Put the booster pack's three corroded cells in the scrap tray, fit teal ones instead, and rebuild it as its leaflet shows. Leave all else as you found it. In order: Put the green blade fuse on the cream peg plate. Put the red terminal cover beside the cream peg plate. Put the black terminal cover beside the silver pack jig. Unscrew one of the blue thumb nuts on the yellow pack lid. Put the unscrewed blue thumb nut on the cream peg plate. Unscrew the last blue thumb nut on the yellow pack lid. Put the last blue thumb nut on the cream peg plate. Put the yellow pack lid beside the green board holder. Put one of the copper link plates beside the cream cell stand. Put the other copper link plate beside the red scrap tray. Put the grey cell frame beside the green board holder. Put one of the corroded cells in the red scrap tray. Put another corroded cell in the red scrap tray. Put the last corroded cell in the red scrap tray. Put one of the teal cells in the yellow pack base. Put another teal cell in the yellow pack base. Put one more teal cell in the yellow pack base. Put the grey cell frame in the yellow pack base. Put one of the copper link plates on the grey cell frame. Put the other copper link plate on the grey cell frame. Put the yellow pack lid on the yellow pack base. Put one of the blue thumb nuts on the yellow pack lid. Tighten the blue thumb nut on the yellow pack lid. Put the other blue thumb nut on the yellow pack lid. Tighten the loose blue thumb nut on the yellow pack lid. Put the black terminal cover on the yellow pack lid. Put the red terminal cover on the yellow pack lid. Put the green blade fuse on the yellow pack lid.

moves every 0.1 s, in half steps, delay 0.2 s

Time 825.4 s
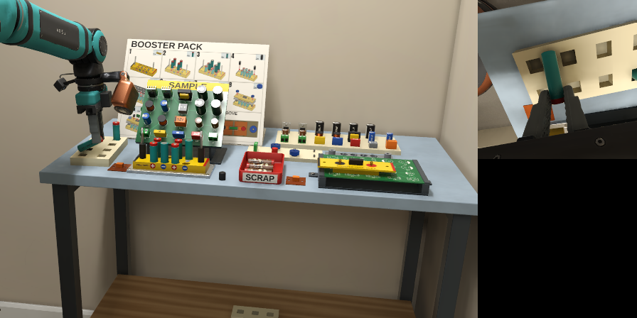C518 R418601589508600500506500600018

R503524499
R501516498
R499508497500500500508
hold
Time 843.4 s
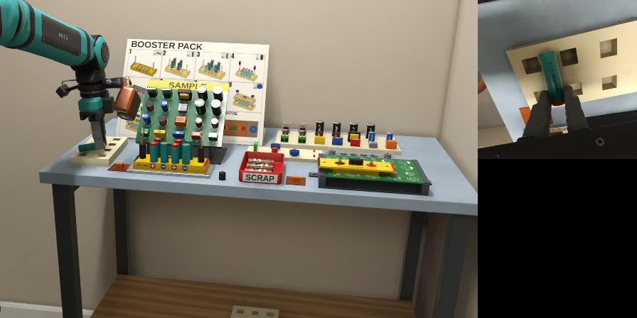C518 R419605589509600500505500600018

R499500497500502500508
hold
hold
hold
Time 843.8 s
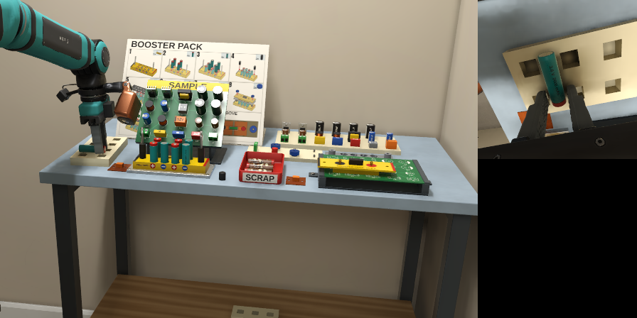C518 R418607589509600500505500600026

hold
R501484498
R499468497501498498500
R497450497499500489500
R494444498498500479500
R492458500498500468500
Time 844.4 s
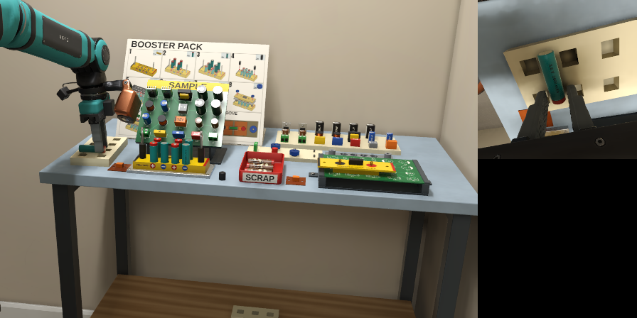C518 R419604589509600500505500600026

R492480500497500461500
R489496501497500457500
R489500501497500455500
R489500501498500453500
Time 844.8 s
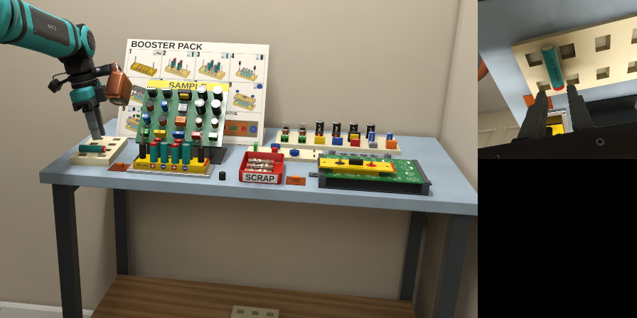C518 R417598589527596498505500600026

R490500499498500453505
R488500498498500453500
R488498498497500455500
R488498498497500455500
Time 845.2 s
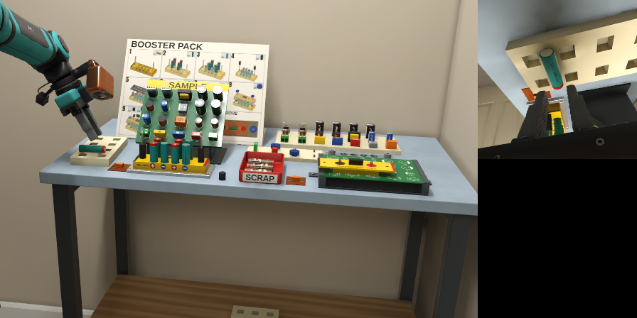C518 R415598589553585497505500600031

R488496498497500455500
R487496500497500455500
R485496500497500455500
R485494500497500455500
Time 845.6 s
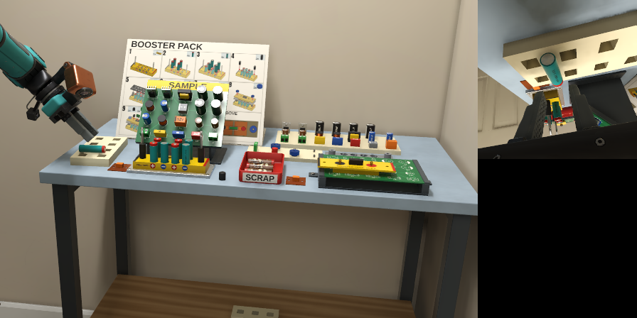C518 R413598589576565496505500600031

R485496500497500455500
R485496500497500455500
R485494500498500460500
R488496498499500468500
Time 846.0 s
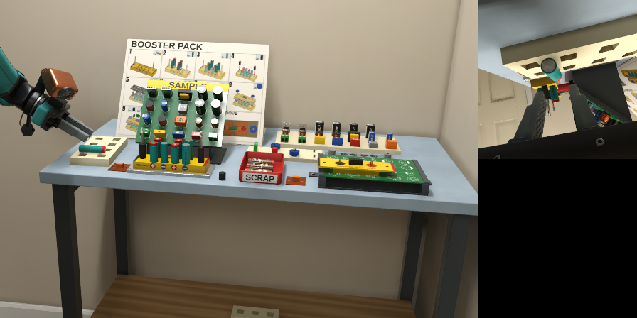C518 R411597589589546495505500600031

R492496498498500479500
R498496499500500487500
hold
R501498498
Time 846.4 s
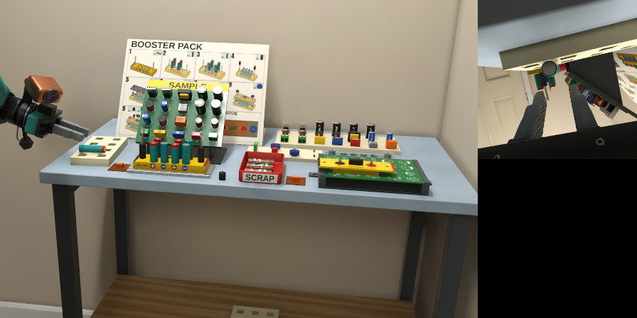C518 R409597590596528495505500600031

hold
hold
hold
hold
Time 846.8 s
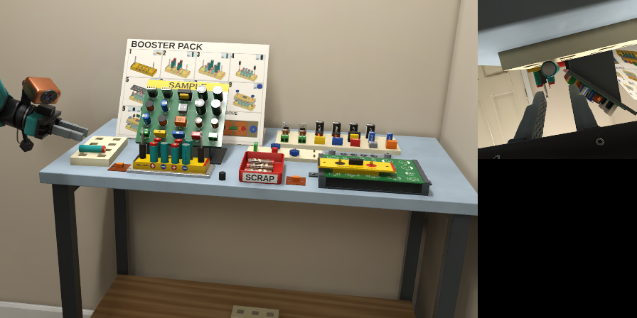C518 R409597590596527495505500600031

R503498499
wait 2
R501506498
R499516497
R499526497
R499532497
R501530498
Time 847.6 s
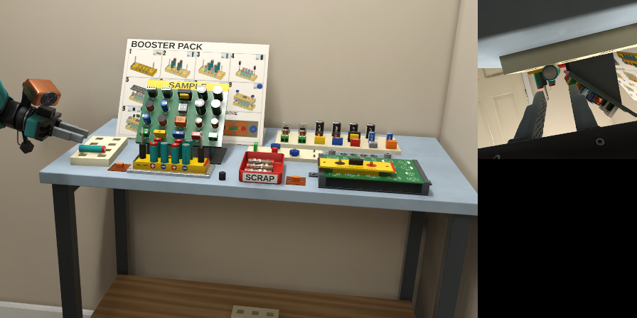C518 R408599590596527495505500600031

R501526498
R501516498
hold
hold
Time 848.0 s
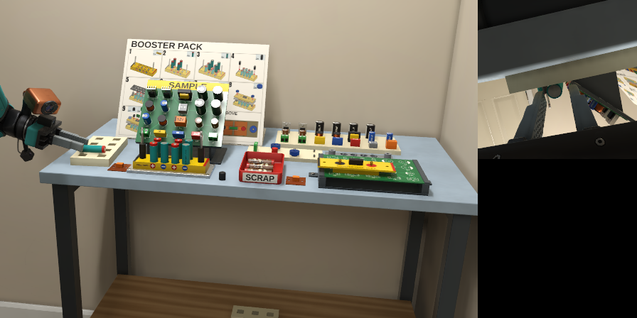C518 R408604590596527495505500600031

hold
R501498498500500500469
hold
hold
hold
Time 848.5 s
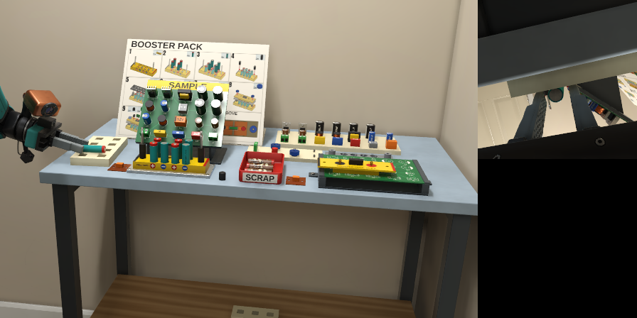C518 R408605590596527495505500600019

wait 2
R503482499
R503464497499500502500
R514440494501500511500
R528430492502500520500
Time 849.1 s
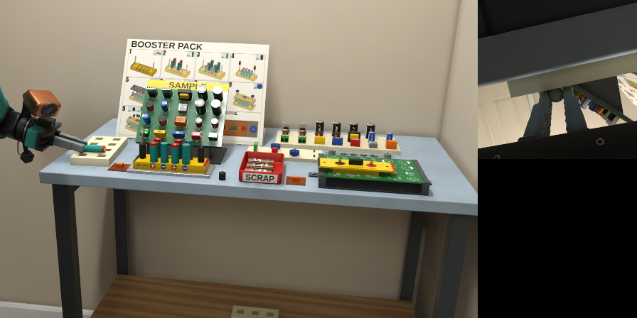C518 R408604590596527495505500600016

R543436489502502532500
R554454488502502540500
R559470487503502545500
R561476488505502545500
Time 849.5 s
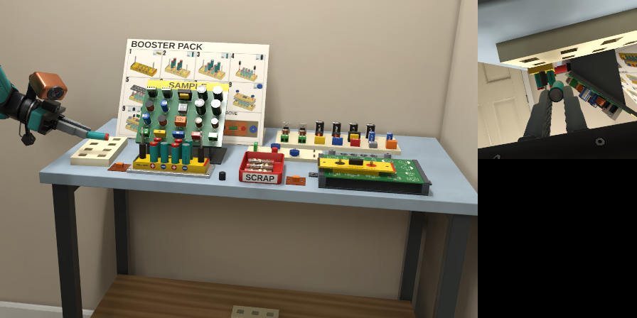C518 R413593588592539494506500600016

R559476485505502545500
R559472485504502547500
R559472485504502547500
R559472487506502546500
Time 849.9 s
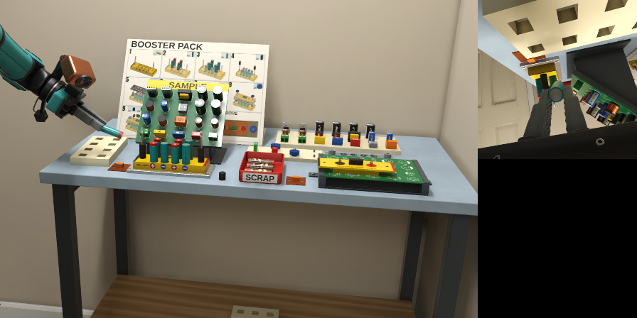C518 R425589586575566494507501600016

R557474486506502546500
R555472486506502546500
R555470486505502545500
R555470486505502545500
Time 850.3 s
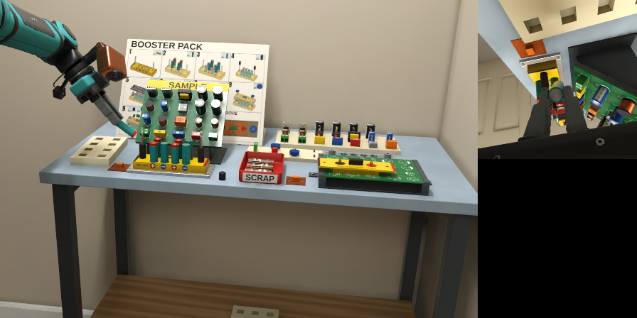C518 R433585585556582495508500600016

R554470488505502545500
R554470488505502545500
R554468488505502545500
R554466488505502545500
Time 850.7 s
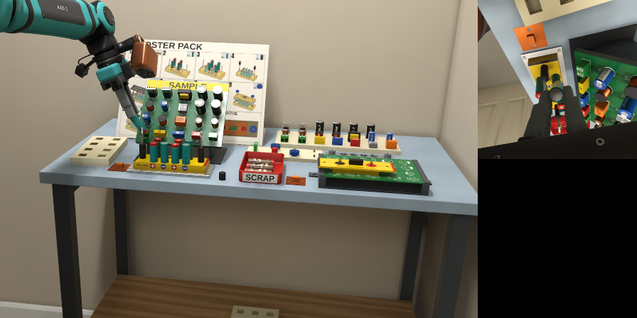C518 R443580583531595497510500600016

R555466486504504547500
R555466486504504547500
R554466488506504546500
R552470489507502544500
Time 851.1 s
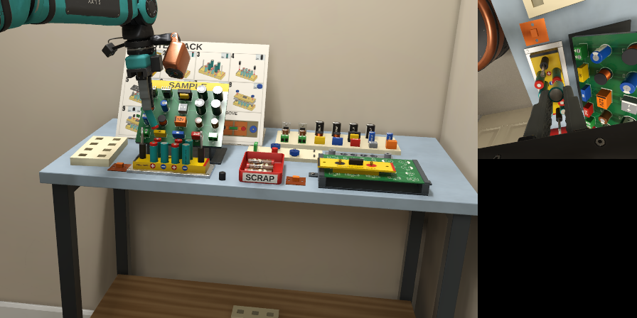C518 R452575581504600499511500599016

R543498490505502537500
R532530491504500528500
R516550495501500517500
R506548495
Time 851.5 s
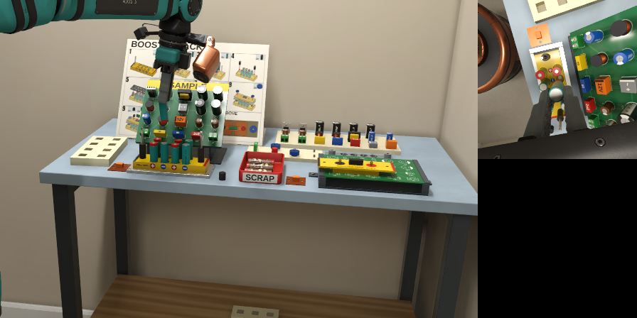C518 R461572579479598503513500599016

R499530496
hold
R499502497
hold
